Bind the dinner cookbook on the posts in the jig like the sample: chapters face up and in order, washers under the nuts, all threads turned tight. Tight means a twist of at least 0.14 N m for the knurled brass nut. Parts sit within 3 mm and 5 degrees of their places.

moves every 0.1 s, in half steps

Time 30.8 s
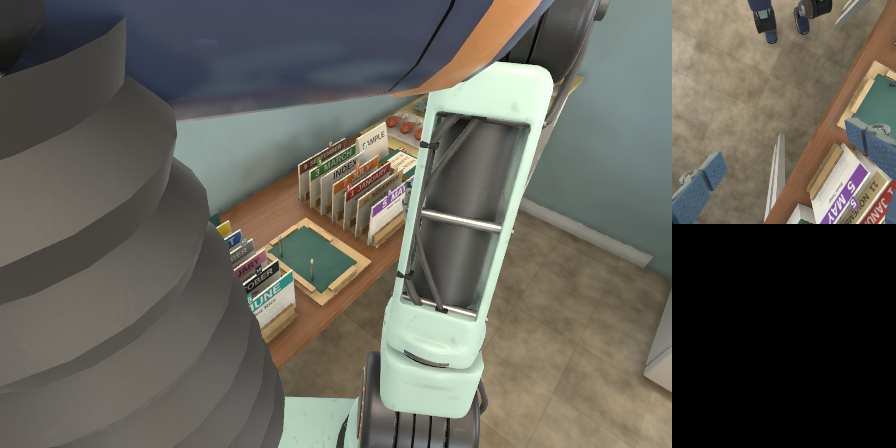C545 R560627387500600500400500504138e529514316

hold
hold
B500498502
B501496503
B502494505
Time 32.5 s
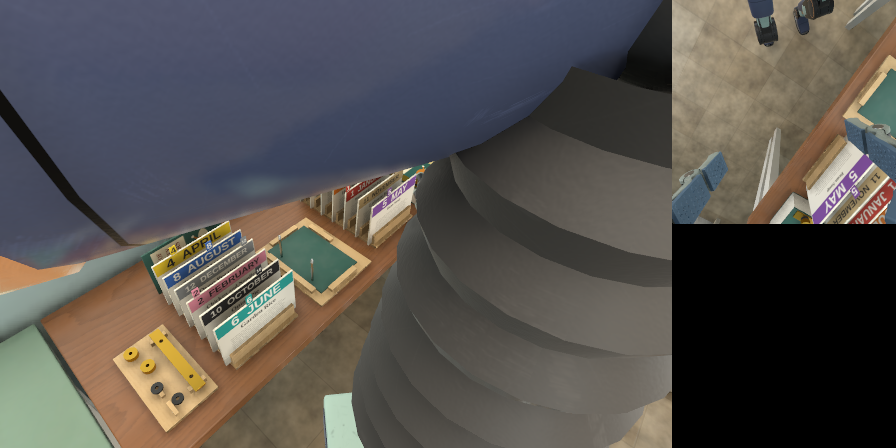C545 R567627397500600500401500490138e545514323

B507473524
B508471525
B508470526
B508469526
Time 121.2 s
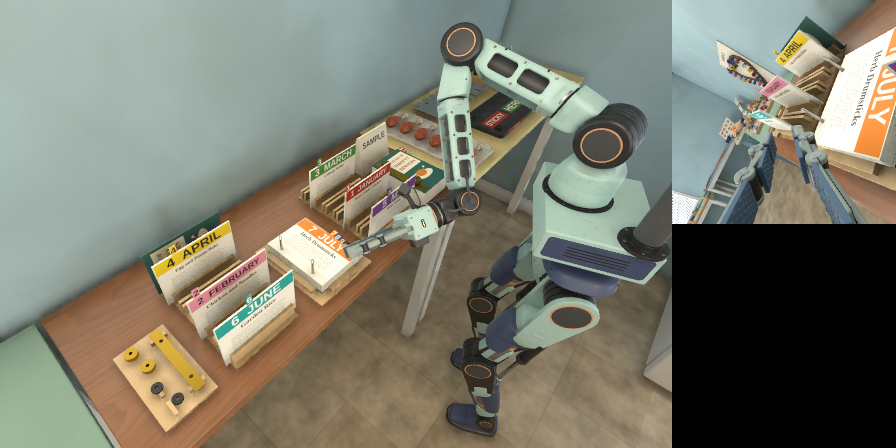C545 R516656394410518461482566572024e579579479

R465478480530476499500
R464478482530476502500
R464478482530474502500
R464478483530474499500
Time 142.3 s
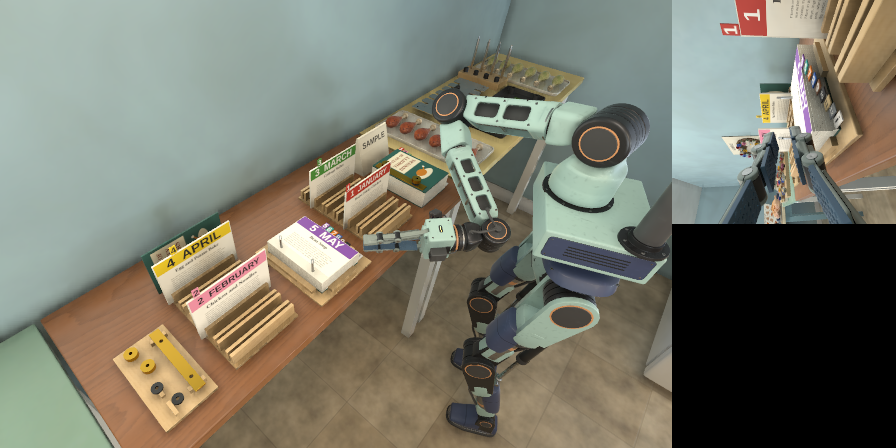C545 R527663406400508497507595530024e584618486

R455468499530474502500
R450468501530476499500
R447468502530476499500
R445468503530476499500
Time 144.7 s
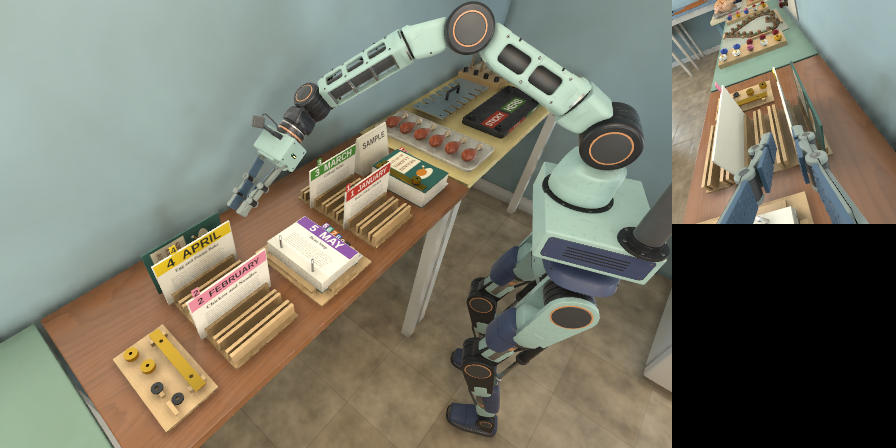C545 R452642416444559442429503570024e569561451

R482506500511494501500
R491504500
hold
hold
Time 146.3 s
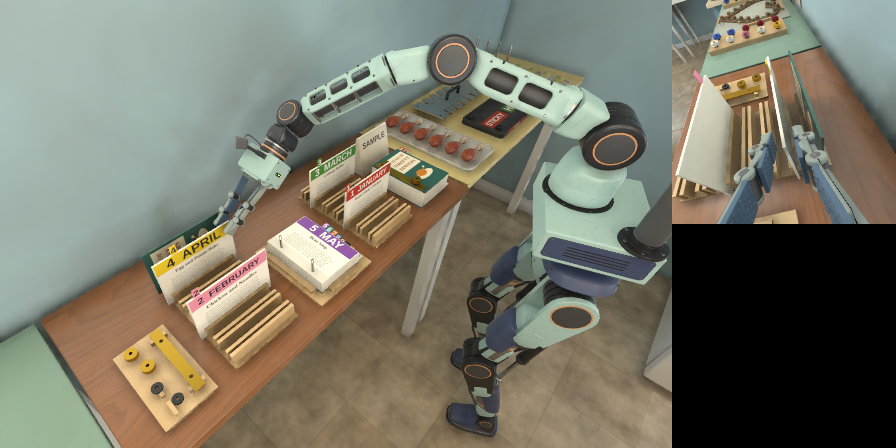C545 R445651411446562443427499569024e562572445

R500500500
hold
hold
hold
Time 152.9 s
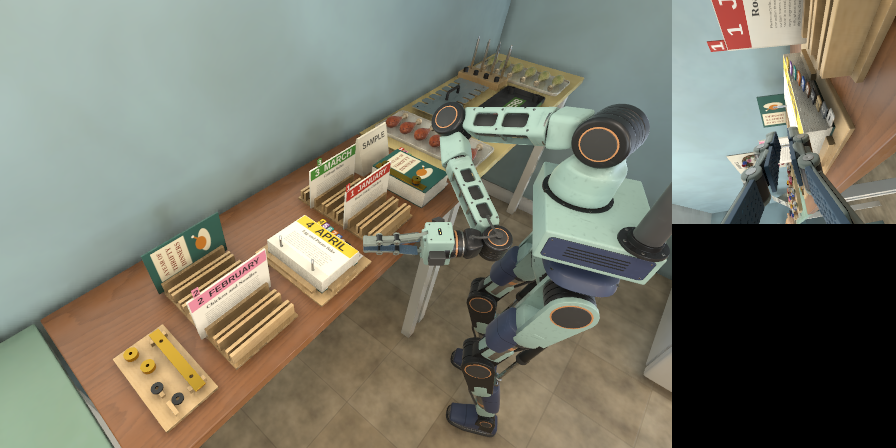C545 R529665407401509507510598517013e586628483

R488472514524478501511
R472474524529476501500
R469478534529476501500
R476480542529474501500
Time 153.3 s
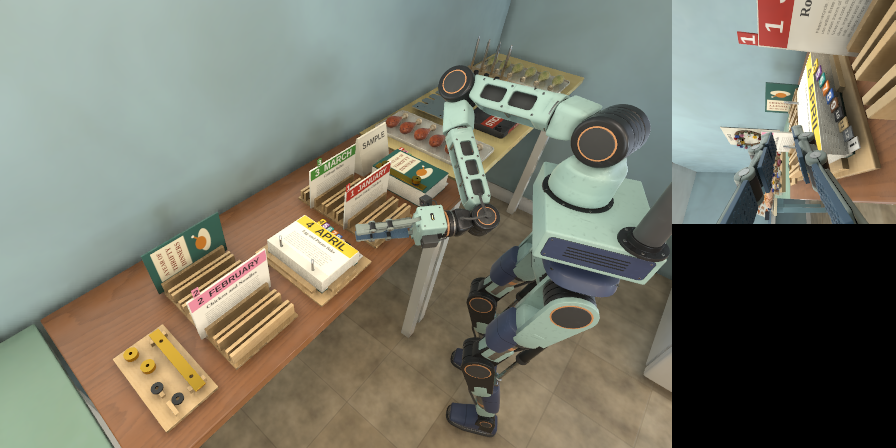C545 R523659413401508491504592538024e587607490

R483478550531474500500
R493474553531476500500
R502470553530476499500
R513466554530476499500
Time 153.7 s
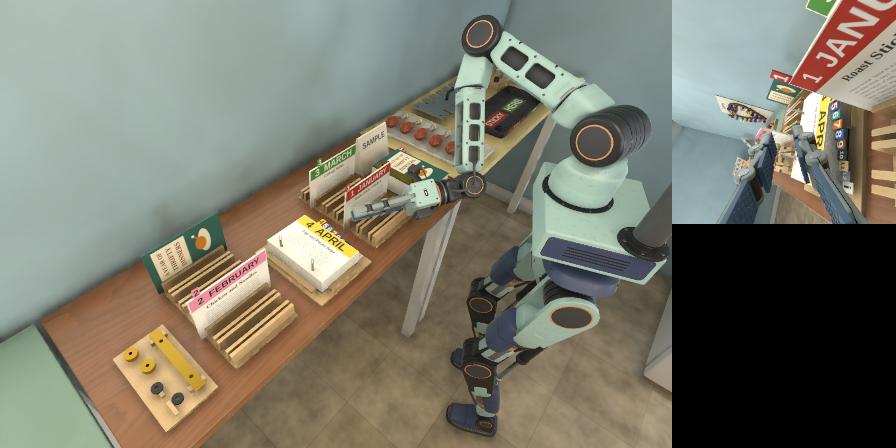C545 R522654424404512474495581558024e597579494

R519462555530476499500
R524454553529474501500
R532450552529474501500
R533450553530476502500
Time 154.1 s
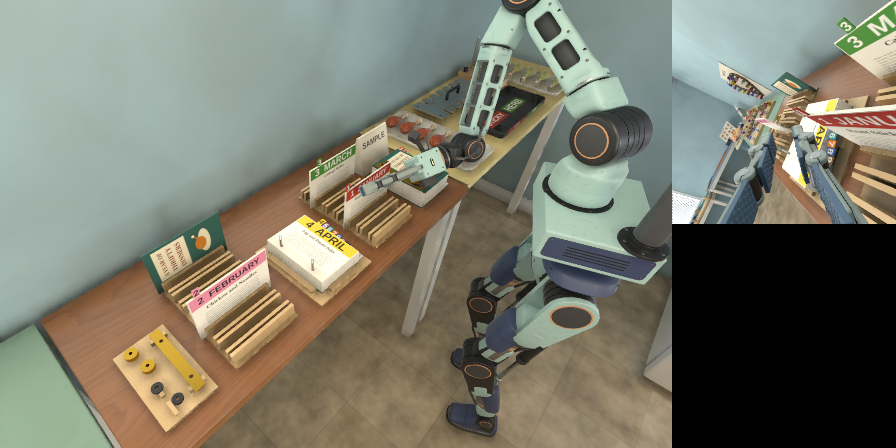C545 R528644436410519460482567572024e611552490

R531450557530476502500
R526456567530476499500
R519464577529476501500
R511474584530474502500
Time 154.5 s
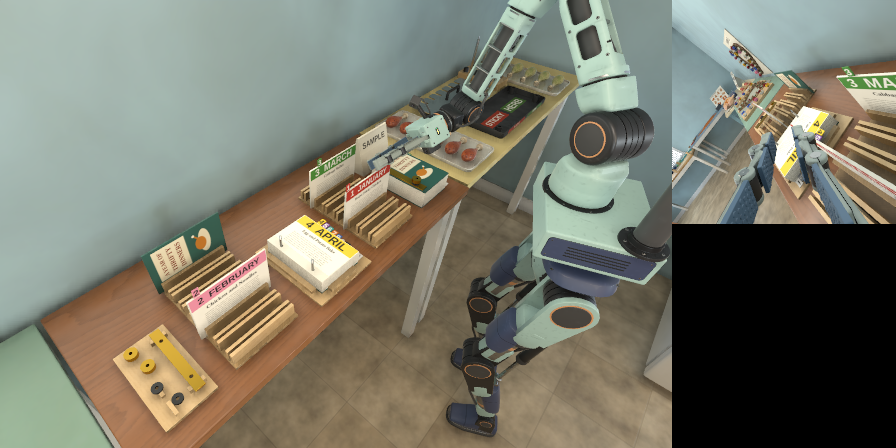C545 R534635451418529450468549581024e623535480

R505484590530474502500
R501492590529476501500
R497496593529476501500
R493502591529476501500
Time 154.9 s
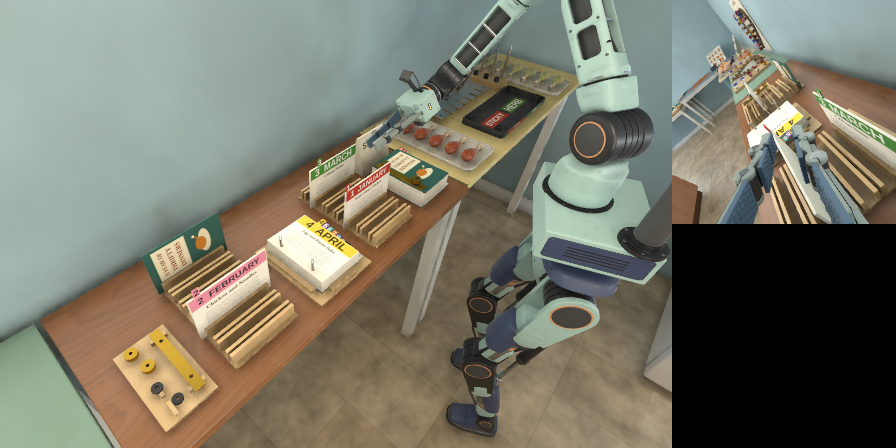C545 R534633471428540443452530582024e624533479

R492506595530474502500
R490512589530476502500
R486516583531476500500
R482522570530476499500
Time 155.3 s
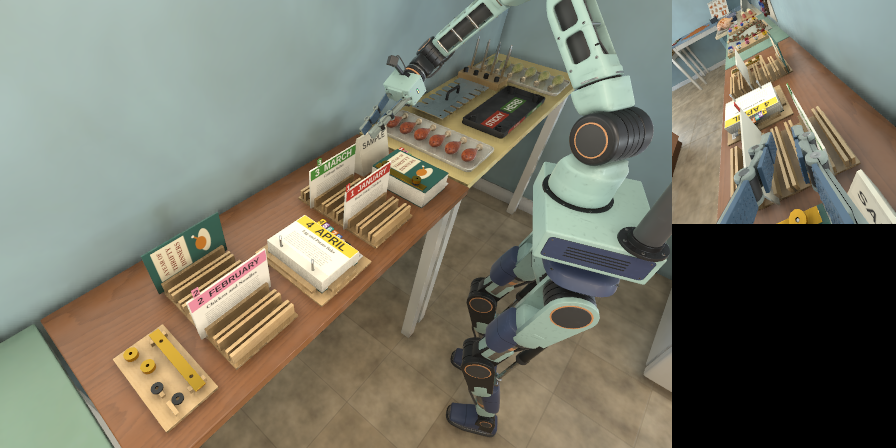C545 R531636490440553441436512576024e618539483

R477528558529478501500
R477530540523484503500
R482528522515488501500
R488518510509494500500
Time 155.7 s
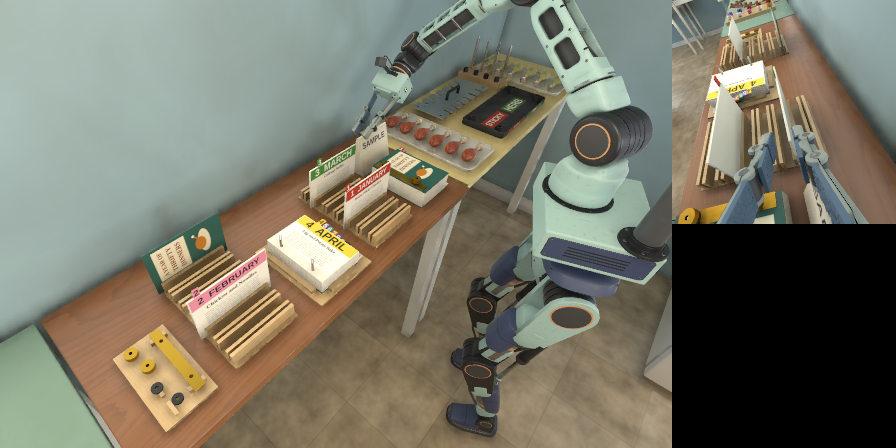C545 R527642498447561442427501568024e612546486

R494510503504498500500
hold
hold
hold
R494508495
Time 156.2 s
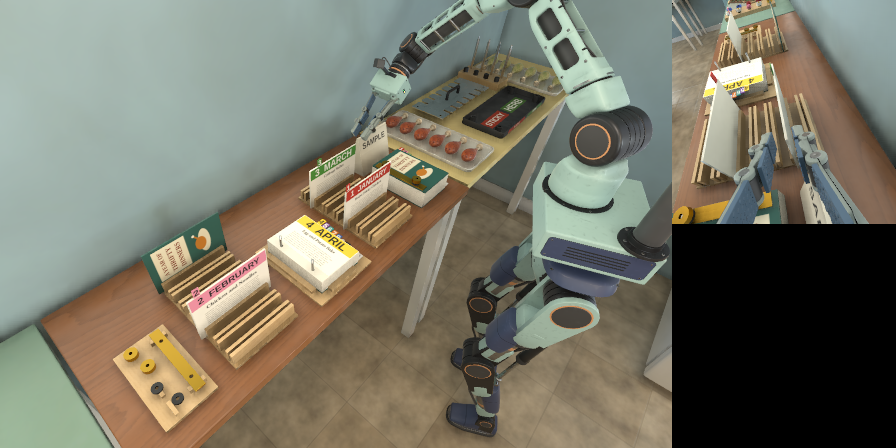C545 R527642498447562442427500568024e611547486

R488518489
R482530482
R481536479
R483532480502502501500
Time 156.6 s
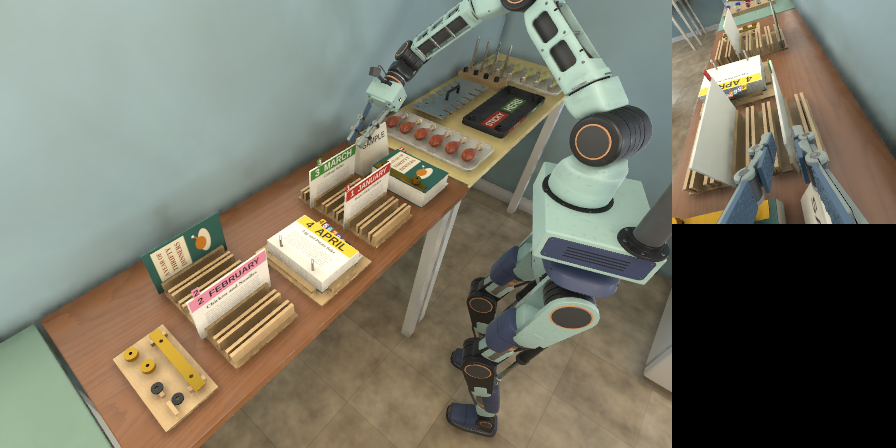C545 R523648495447562442427500568024e609549487

R488524485
R493512492
hold
hold
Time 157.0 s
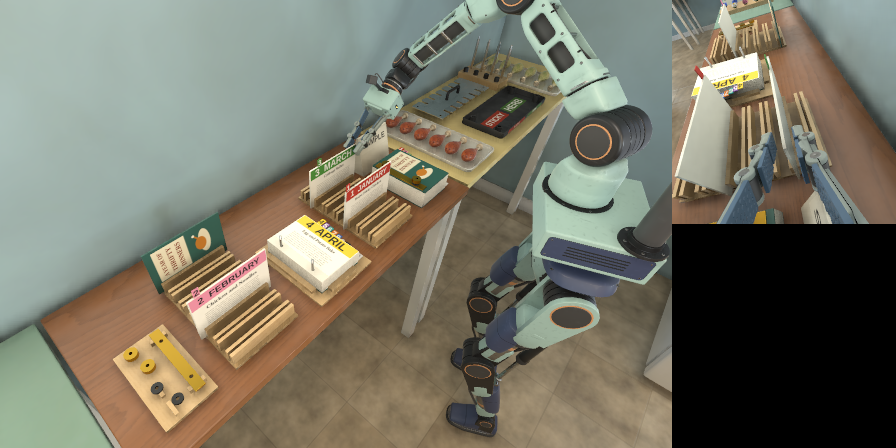C545 R522651493446562443427499569024e608551487

R500500500500500500476
hold
hold
hold
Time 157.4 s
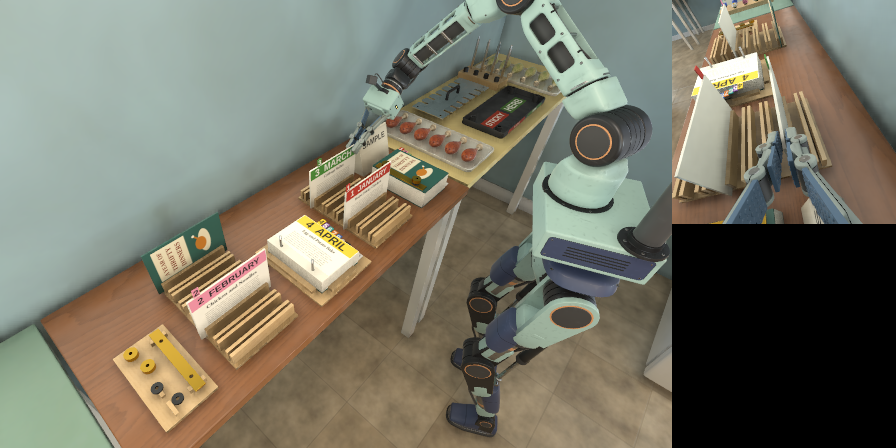C545 R522651493446562443427499569003e608551487

hold
hold
hold
hold
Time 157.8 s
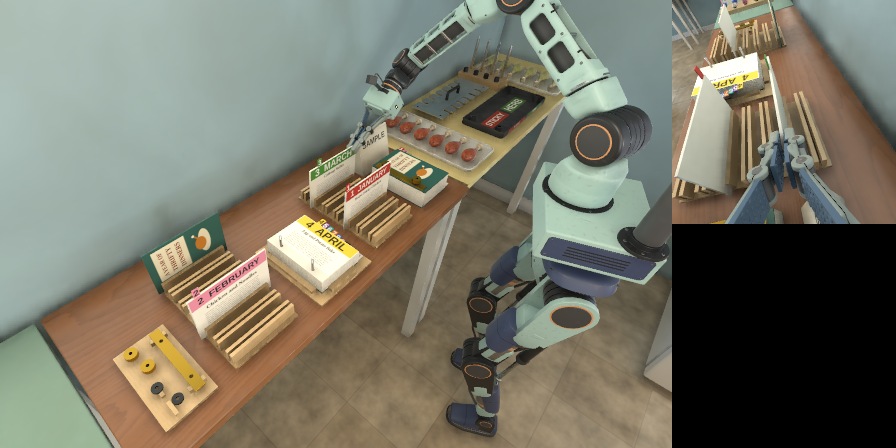C545 R522651493446562443427499569003e607551487

R502476501
R500450500
R500426500
R497416496497500501500
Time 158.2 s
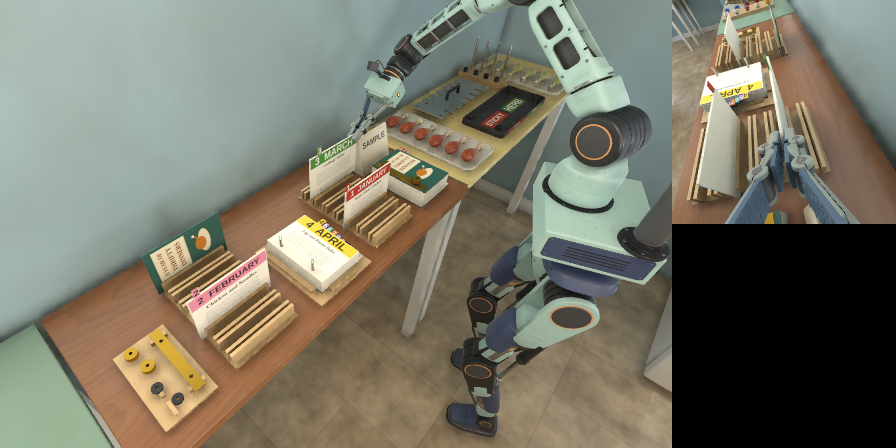C545 R522640493446562444427499569003e609545484

R495422488488506501500
R493436478479512501500
R489448469473518500500
R488456462470520501500
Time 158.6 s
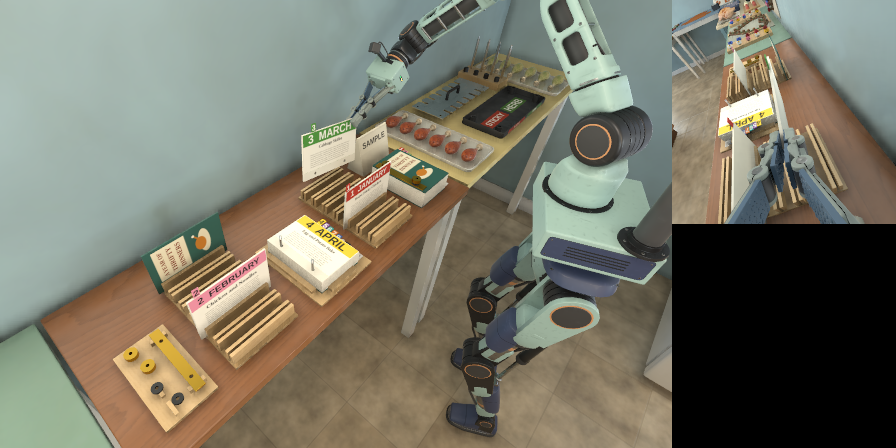C545 R520626487440554441435510575003e613539480

R485464454469522500500
R485470454469522500500
R486472452469520500500
R487476451469520500500
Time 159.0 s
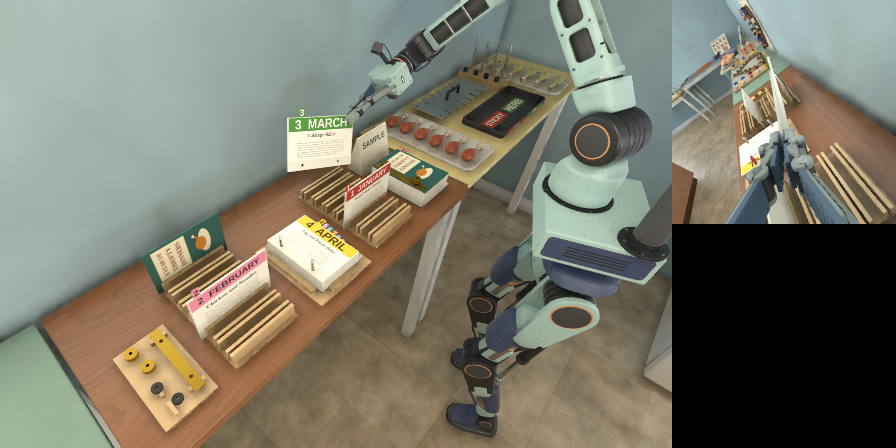C545 R517620477431540440448529580003e616535477

R485480447469522500500
R486484445469522500500
R487486446469520500500
R490492445469520500500
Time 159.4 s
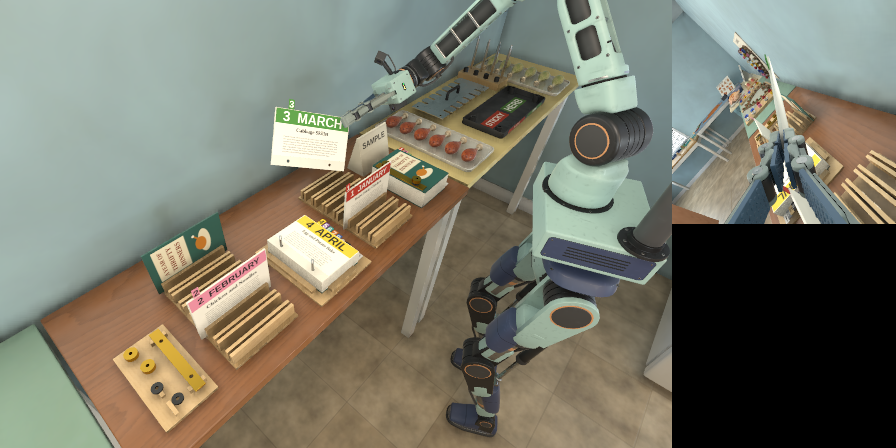C545 R514617466421527445461548579003e618532475

R493502444469520500500
R495510441469520500500
R498522438469522500500
R501534437469522500500e487530529
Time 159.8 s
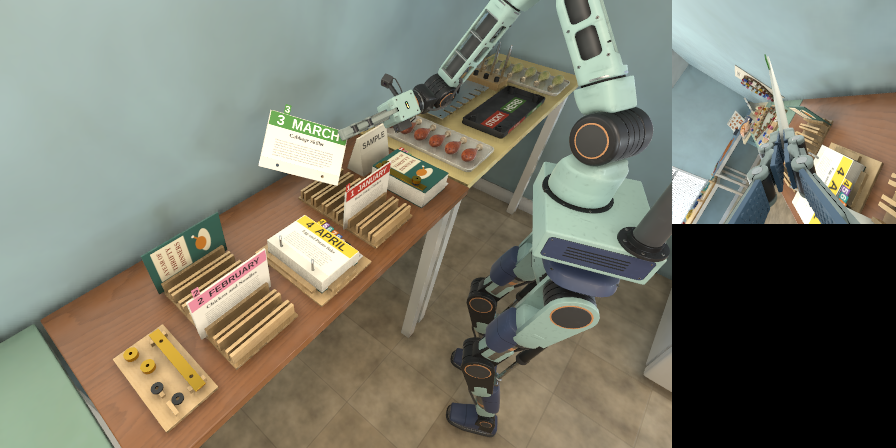C545 R513620452413515454474566571003e617533476

R504542437469520500500
R506544440469520500500
R508548437469520500500
R509552435469520500500
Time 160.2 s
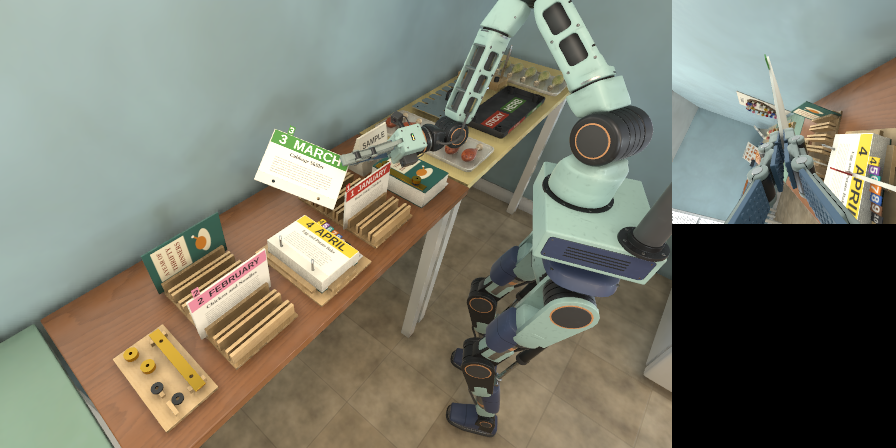C545 R514630439406506466484581557003e611545484

R508552437469520500500
R508552437470520498500
R511552436470520498500
R511552436469520500500
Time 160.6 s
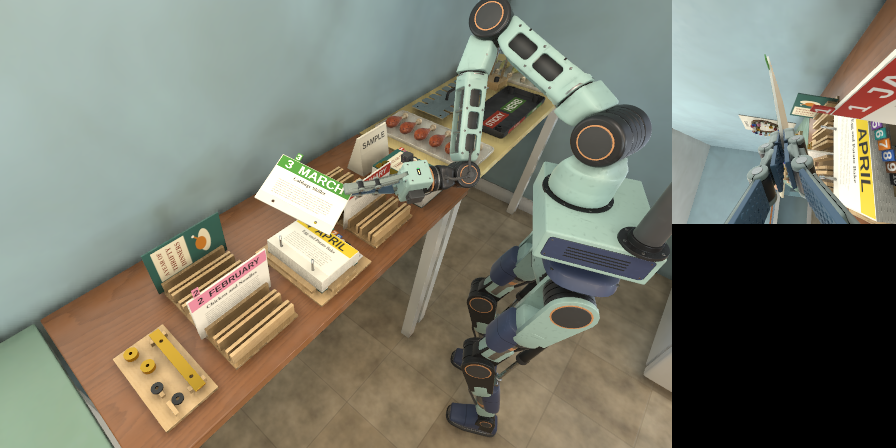C545 R516642425402500481493592539003e596568490

R512552437469520500500
R511550440469520500500
R512548446469520500500
R511548452470520501500e487666482
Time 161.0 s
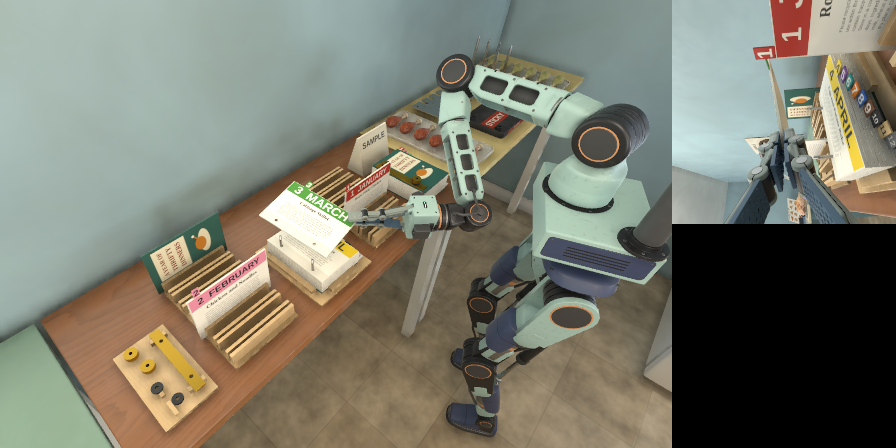C545 R519653413400498497498599517003e583599487

R509544462470520501500e512666486
R507538474473516500500e524636481
R503530486482510500500
R502520496
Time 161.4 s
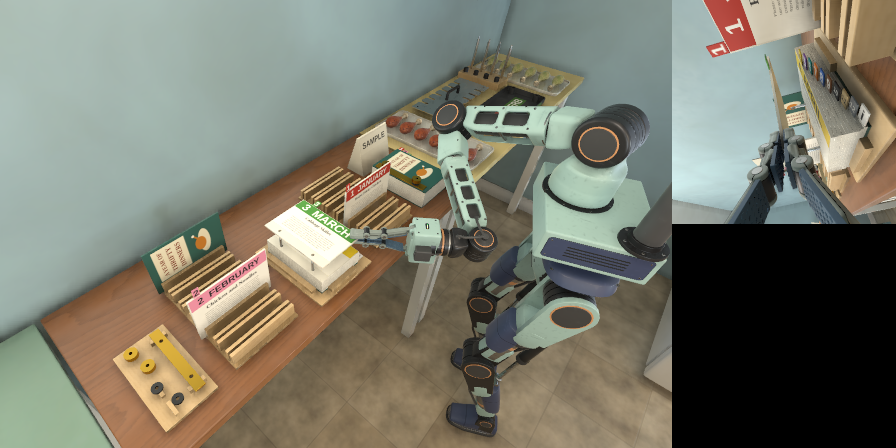C545 R520660408400499509499600501003e586628484

R500510500
R500506500500500500500
hold
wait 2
R500502500
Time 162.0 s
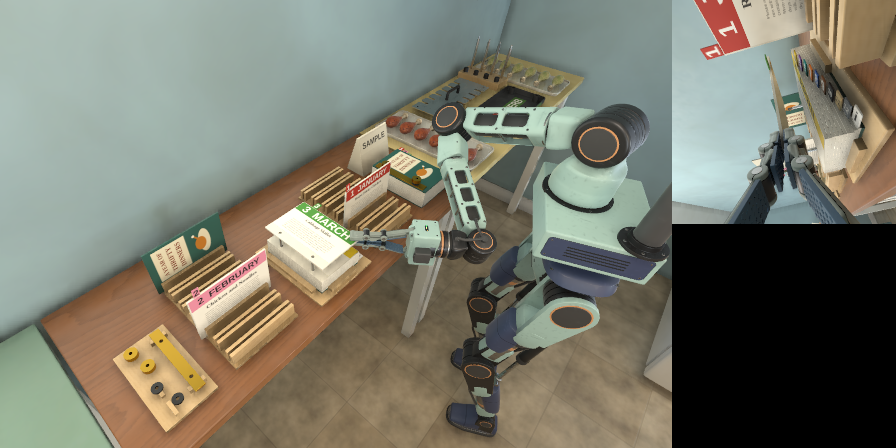C545 R520661408400499509499600501003e586629483

R499508502
R499514502
R500518500
R500516500505502494500
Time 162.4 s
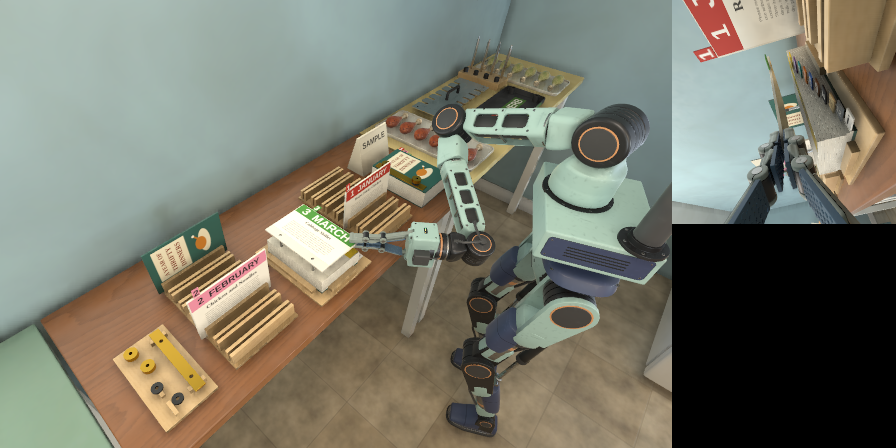C545 R520664408400499509499600501003e587630483

R498510499514502487500
R499504497515500485500
R499508497515498485510
R499508497508498488507
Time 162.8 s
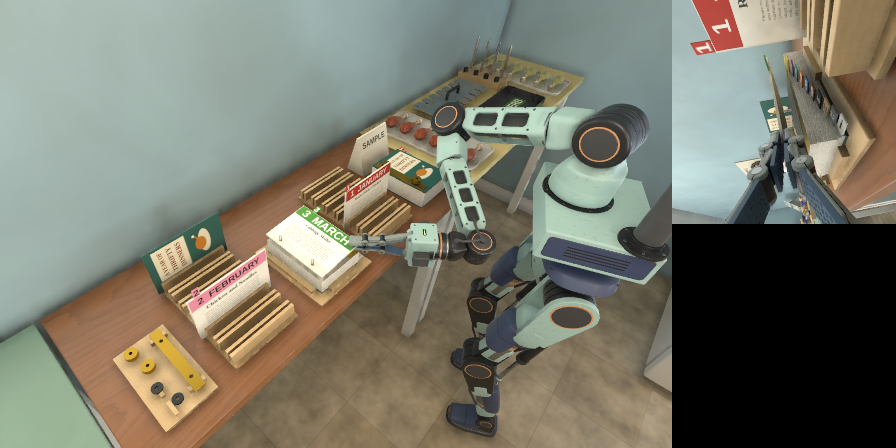C545 R519666408401507510508599511007e585628482

hold
hold
hold
hold
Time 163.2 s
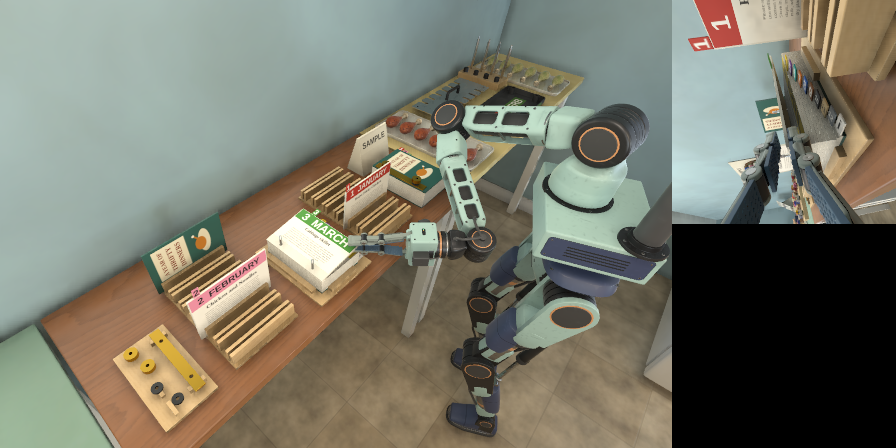C545 R519666408401509509510599512013e585627483

R519498498
R539496498
R552496495504498500500
R549494492509494500500
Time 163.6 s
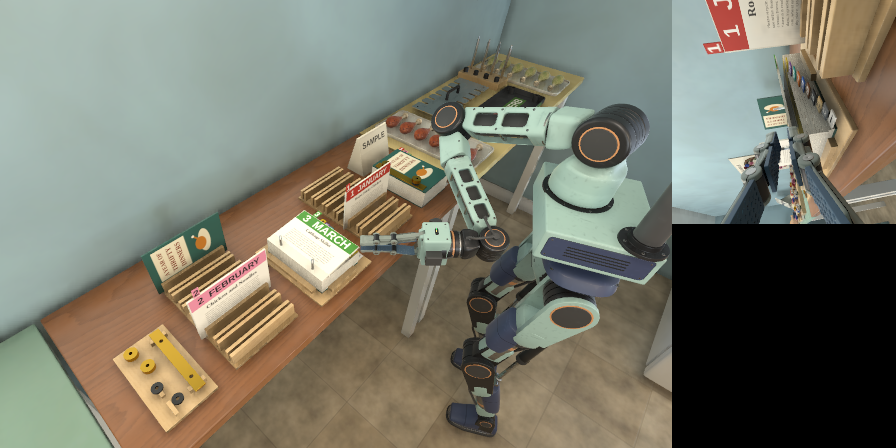C545 R528665407401509508510599514013e586628483

R532494485516486499500e497482505
R514494482524480501511e505476516
R494494481529476501500e502460517
R481490481530476502500
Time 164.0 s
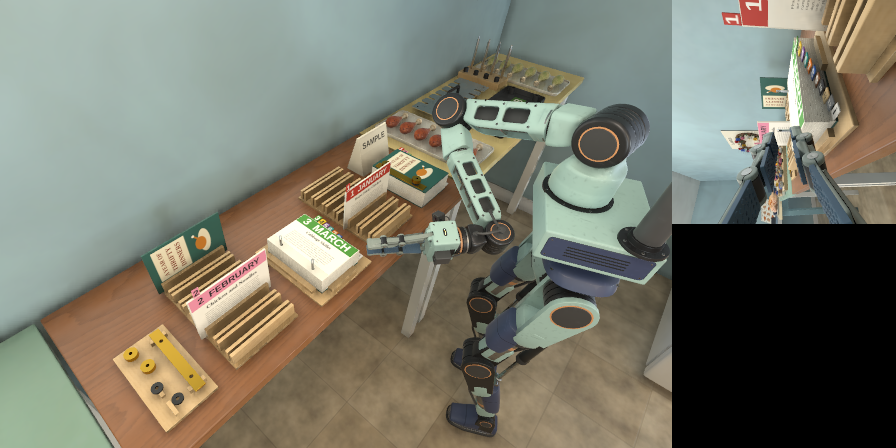C545 R529664403400508495506594533024e586623485

R471486483531474500500
R466486487530474499500
R463482490529476501500
R459482492529476501500
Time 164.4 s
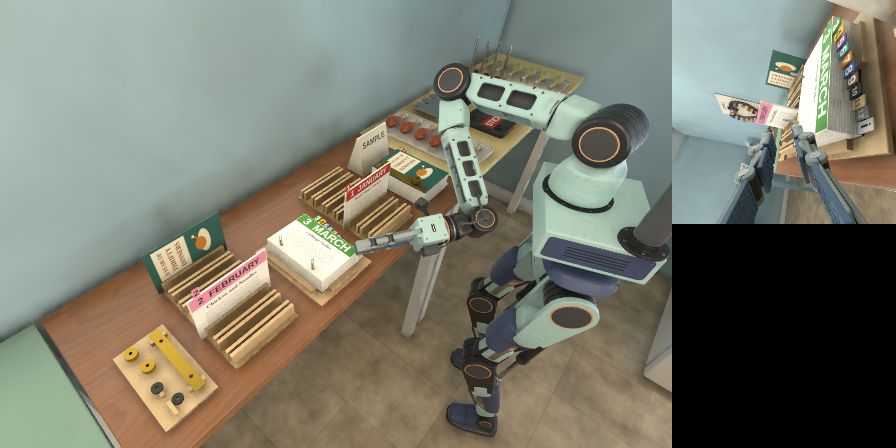C545 R522660401403510478497584553024e582604486

R456482493530476499500
R455480495530476499500
R454480494530474499500
R453480496531474500500
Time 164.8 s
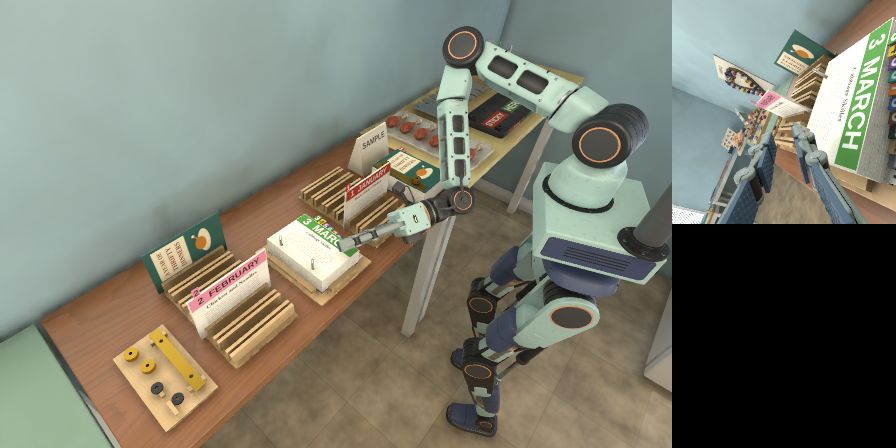C545 R512656399408516464485570569024e582582484

R454480494531476500500
R454478494530476499500
R453480496530476499500
R454480498529476501500
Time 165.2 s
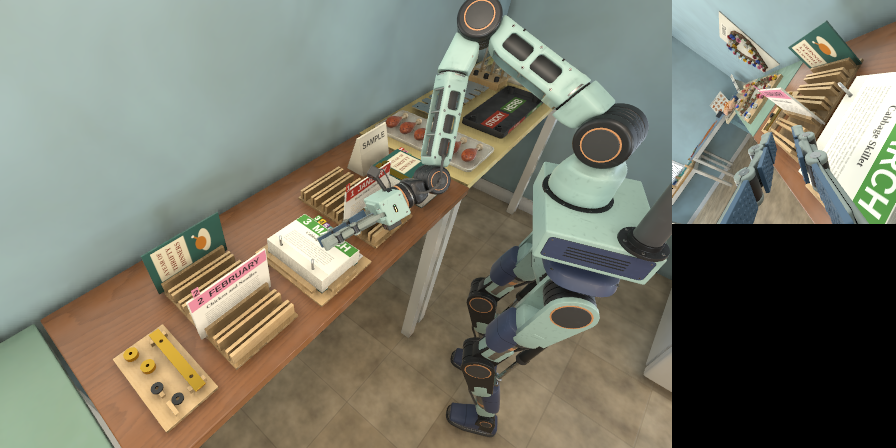C545 R501652398416525452471553580024e584564477

R454480497529474501500
R454480497531474500500
R454482497531476500500
R453482496529476501500
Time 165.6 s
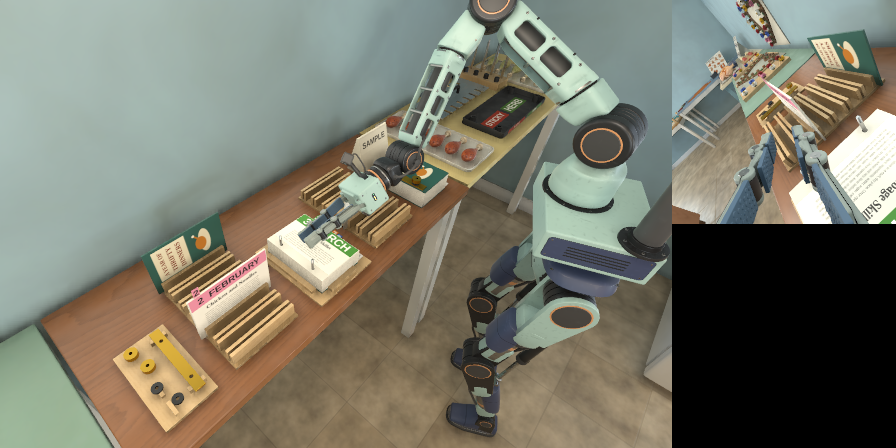C545 R491648397426537444455535582024e586554472

R453482496529476501500
R456482498529476501500
R463484497527480500500
R467488499522484500500e498518512
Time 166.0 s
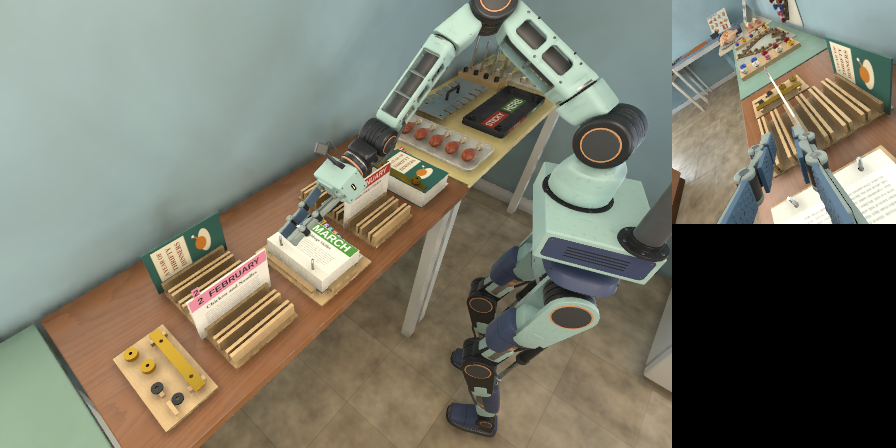C545 R482644396435548441442518579024e586555473

R467492499521484502500e485492477
R465494498524480501500e472452416
R466492492527478500500e467440386
R472496490522482500500
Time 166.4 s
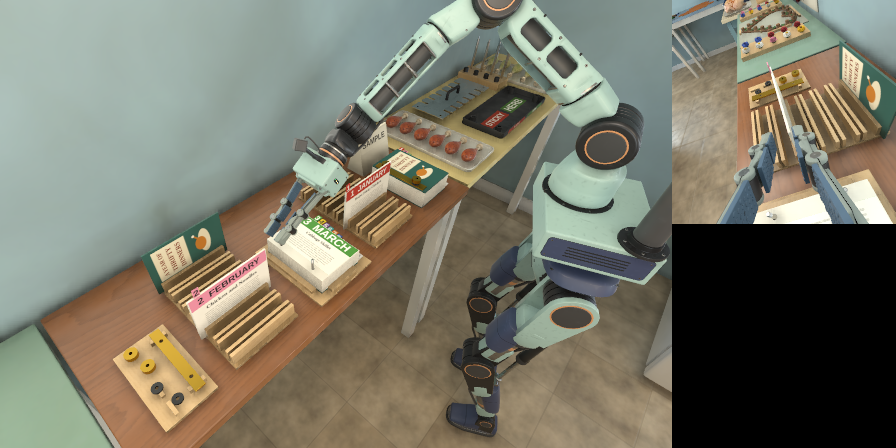C545 R475642395443558442430504571024e581548459

R477498493516488499500
R486502497509494500500
R493500496504498500500
hold
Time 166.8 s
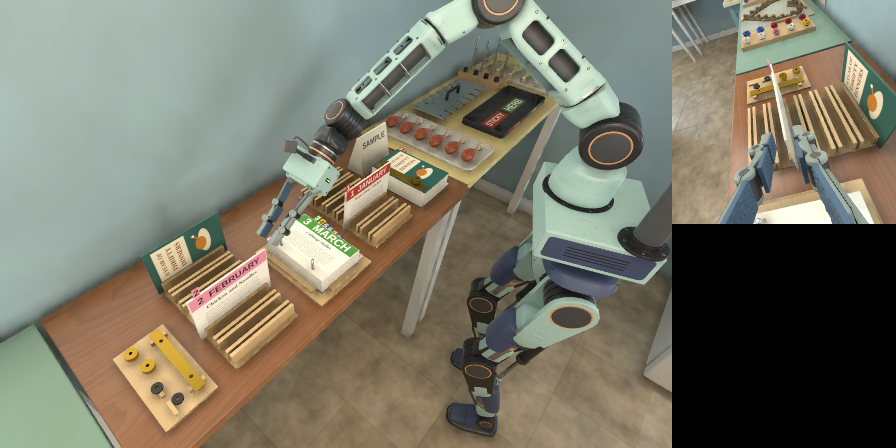C545 R472642394446562443427500568024e578546450

hold
hold
R497510494
R492520489
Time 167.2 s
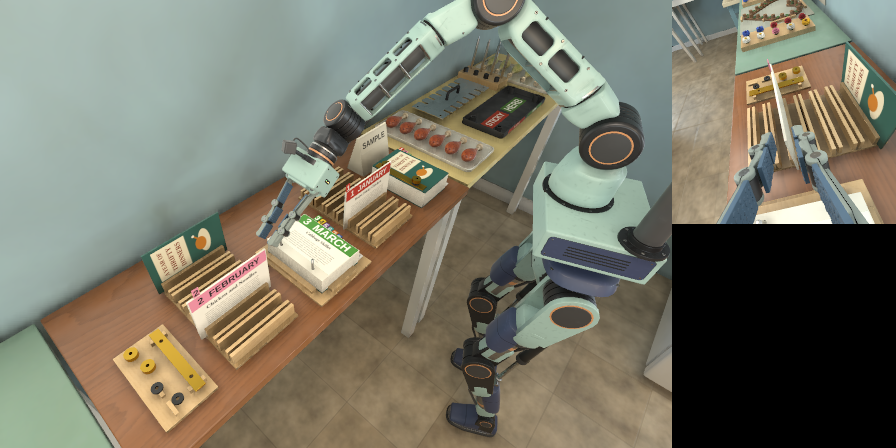C545 R472644394446562443427500569024e577546450

R485532481
R481536481
R484532483502500501500
R489524487
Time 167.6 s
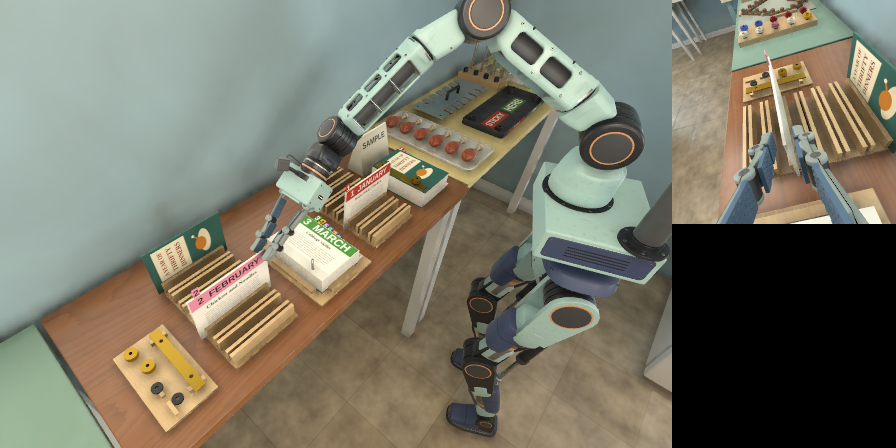C545 R468651390446562443427499568024e573552449

R495512493
hold
hold
R500498500500500500476
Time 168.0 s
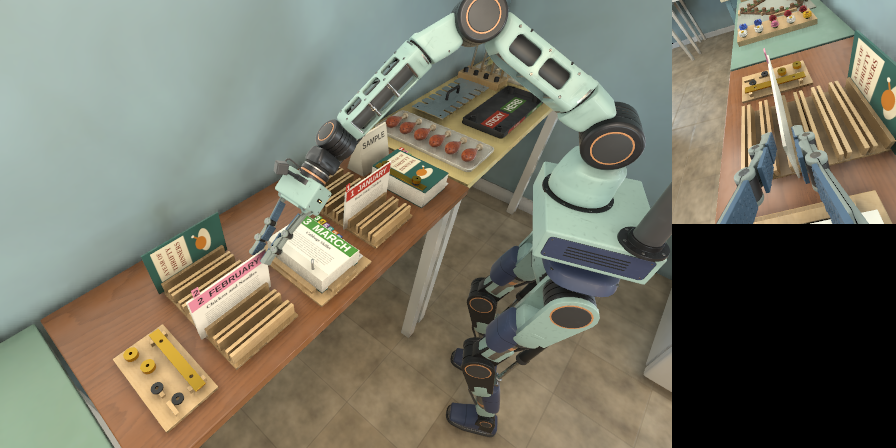C545 R468652389446562443427499568024e572554448

hold
hold
hold
hold
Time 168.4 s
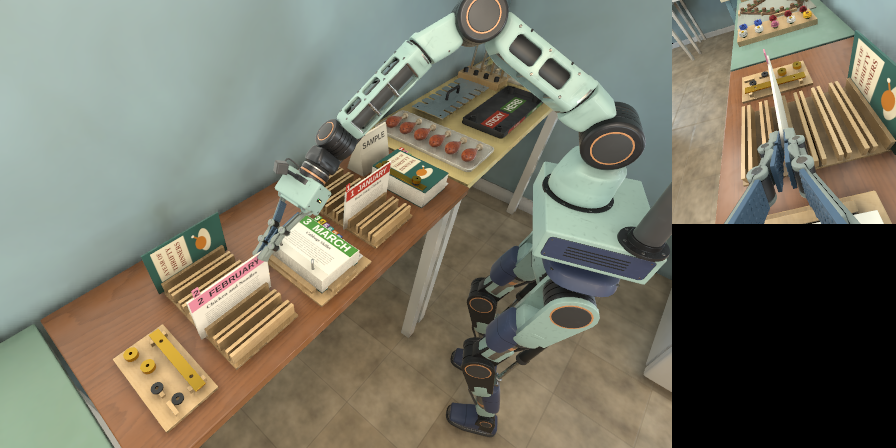C545 R468651389446562443427499568003e572554448

hold
hold
hold
R500476500
R500450500
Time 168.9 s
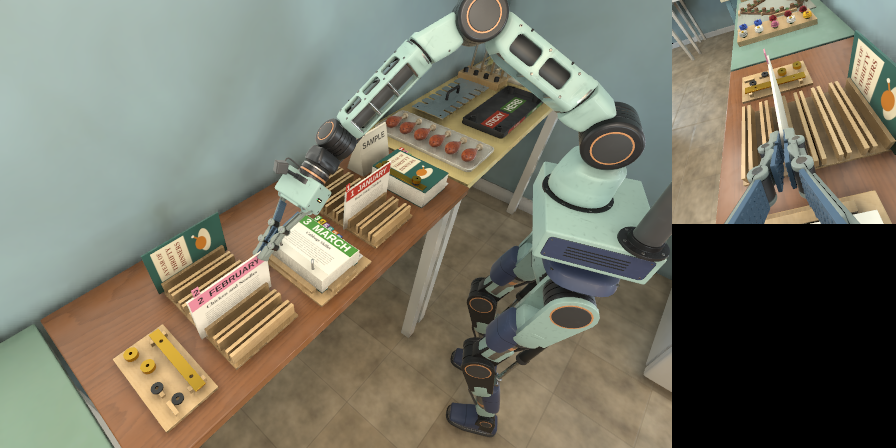C545 R468650389446562443427499568003e572553448

R500426500
R501420498497500501500
R507432504489506499500
R515452506480514499500
